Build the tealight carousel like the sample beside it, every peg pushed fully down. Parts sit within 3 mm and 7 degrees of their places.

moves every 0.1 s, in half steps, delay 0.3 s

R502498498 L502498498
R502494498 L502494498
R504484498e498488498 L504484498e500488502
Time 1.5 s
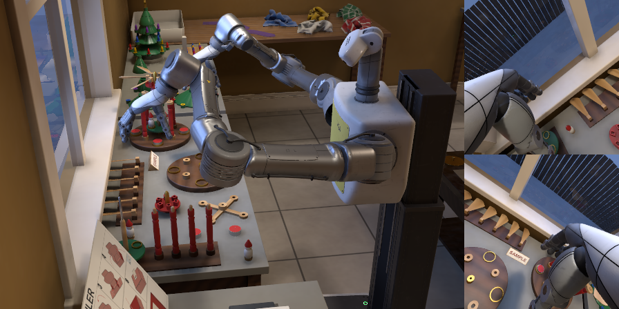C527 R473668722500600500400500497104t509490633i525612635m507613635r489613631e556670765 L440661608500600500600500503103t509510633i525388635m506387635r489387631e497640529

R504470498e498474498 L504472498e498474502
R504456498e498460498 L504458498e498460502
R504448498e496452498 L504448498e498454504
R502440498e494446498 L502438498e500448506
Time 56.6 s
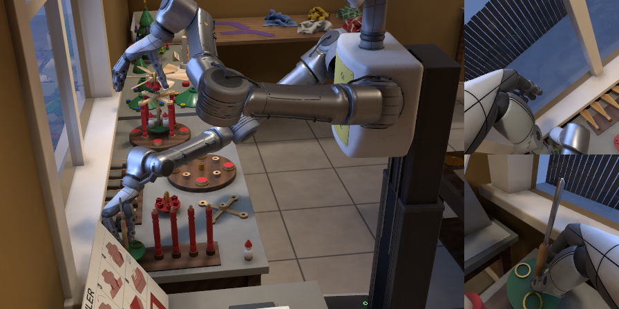C527 R423726570519591464411501454003t516536635i517562637m507547580r489544571e507675653 L440623607500600500600500503103t509510633i525388635m506387635r489387631e497601529

R504476502t501513496m500500497r500500497
R504466502t501513496m500500497r500500497
R504464502t501512497m500500497r500500497
R502470502t501512497m500500497r500501497
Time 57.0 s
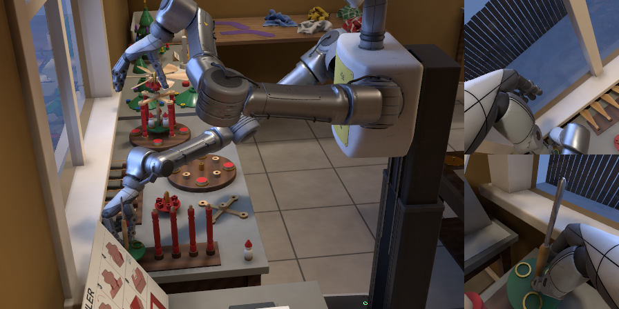C527 R423726570519591464411501454002t516536634i517561636m507548576r489544568e507675653 L440623607500600500600500503103t509510633i525388635m506387635r489387631e497601529

R502482502t501512497m500500497r500501497
Rt501513496m500500497r500501497
Rt501513496m500500497
Rt501513496m500501497r500501498
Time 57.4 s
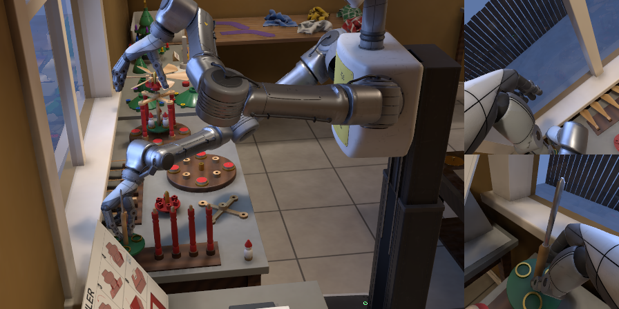C527 R423720570519591464411501454002t516536635i517561636m507548572r489544564e507674655 L440623607500600500600500503103t509510633i525388635m506387635r489387631e497601529

Rt501512496
Rt501512496r500501499
R505490512t501512496
R506478532500504500500t501512497
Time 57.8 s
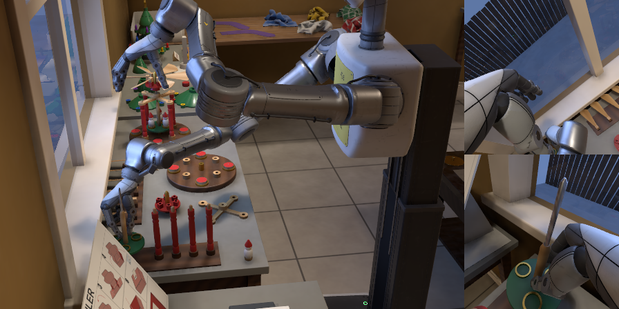C527 R423719570519591464411501454002t516536635i517561636m507548569r489545561e506674655 L440623607500600500600500503103t509510633i525388635m506387635r489387631e497601529

R510472559500510500500t501512497
R516472587500518500500t501512497e514534583
R519476607500526500500t501513496e519538599
R522480613500530500500t501513496e529538596
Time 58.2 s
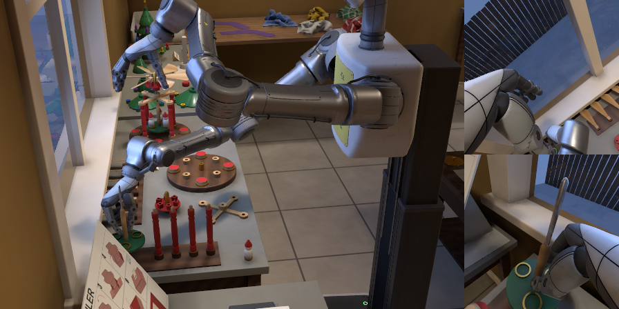C527 R423717573519591464411501455003t516536634i517561636m507549568r489546560e507675658 L440623607500600500600500503103t509510633i525388635m506387635r489387631e497601529

R526484612498530498500t501513496
R528486612500530498500t501512496
R530488612500530498500t501512496
R532488610500528500500t501512496
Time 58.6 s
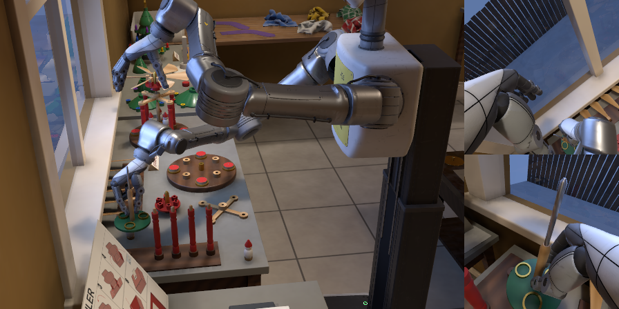C527 R426713592512591461404500471003t516536635i517561636m507549568r489546560e511684676 L440623607500600500600500503103t509510633i525388635m506387635r489387631e497601529

R536490610500528498500t501512497
R538490608502528498500t501512497
R542492607502528498500t501512497
R545494605500528500500t501513496e554520558
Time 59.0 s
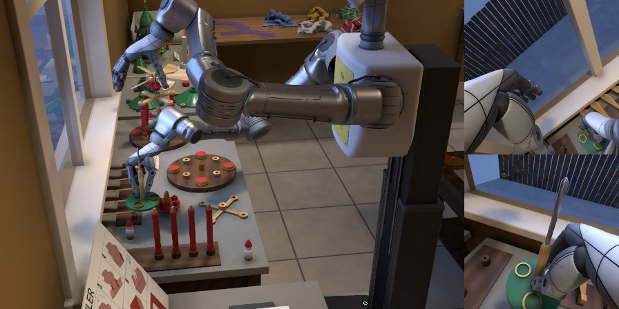C527 R431710615503591459400500492003t516536634i517561636m507549568r489546560e521692692 L440623607500600500600500503103t509510633i525388635m506387635r489387631e497601529

R549494605500528498500t501513496
R551494605500528498500t501513496
R553496603502528498500t501512496
R555498600502526500500t501512496
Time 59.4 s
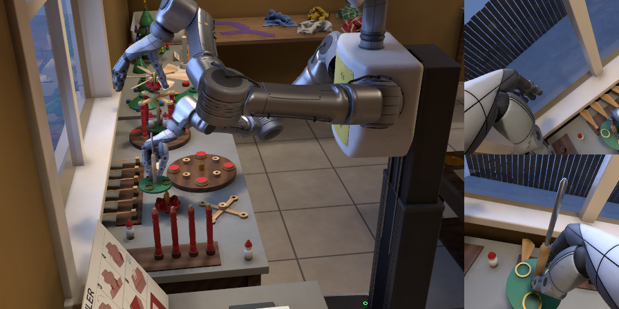C527 R439708637495591459401500512003t516536635i517561636m507549568r489546560e533697704 L440623607500600500600500503103t509510633i525388635m506387635r489387631e497601529

R557500598502526500500t501512496
R561500598500526498500t501512497e569508545
R561502598500526498500t501512497e571504545
R563506598502526498500t501512497
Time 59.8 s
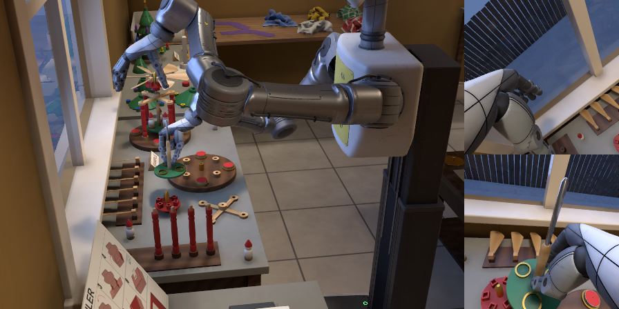C527 R448708658487591461405500531003t516536634i517561636m507549568r489546560e546701714 L440623608500600500600500503103t509510633i525388635m506387635r489387631e497602529

R563512594502524498500t501513496
R560516590500522498500t501513496
R551520575500516500500t501513496
R536526554502510500500t501512496
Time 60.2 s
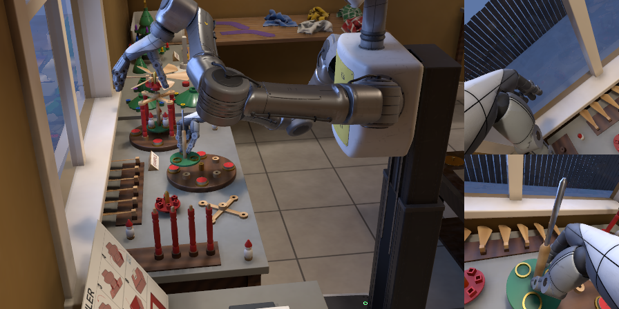C527 R460708679481591463412501548003t516536635i517561636m507549568r489546560e562703723 L440623608500600500600500503103t509510633i525388635m506387635r489387631e497602529

R520522531t501512496
R509512511t501512496
R504502502t501512497
Rt501512497
